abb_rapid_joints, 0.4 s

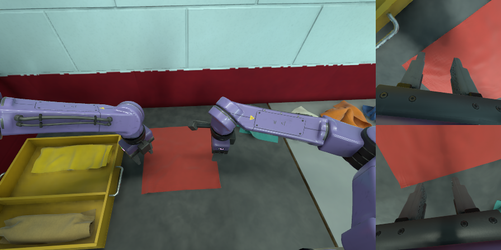R joints 80 44 93 116 46 107 -47, 435 -120 90, 3 0 -100, 99 -11 3, 46. L joints 118 38 51 117 -59 -73 -45, 435 140 89, 3 1 -100, 71 -70 1, 46. Torso joints 732. Base. Head -3 52. Camera 125 -4 641, 62 -3 -78, -5 -100 0
T_ROB_R: MoveAbsJ [79.8,44.5,92.6,115.9,45.6,107.3,-46.7], vmax, fine, tool0;
T_ROB_R: g_MoveTo 45.5;
T_ROB_L: MoveAbsJ [118.3,38.1,51.0,117.0,-59.3,-73.5,-44.7], vmax, fine, tool0;
T_ROB_L: g_MoveTo 45.9;
Set_torso [731.8];
Set_base [0.0,0.0,0.0];
Set_head [-2.9,51.6];

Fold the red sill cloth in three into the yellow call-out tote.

T_ROB_R: MoveAbsJ [80.6,40.3,91.4,105.1,47.6,104.8,-55.6], vmax, fine, tool0;
T_ROB_R: g_MoveTo 48.5;
T_ROB_L: MoveAbsJ [116.2,33.3,49.8,106.5,-54.8,-72.1,-32.6], vmax, fine, tool0;
T_ROB_L: g_MoveTo 48.9;
Set_torso [730.8];
Set_head [-3.0,51.6];
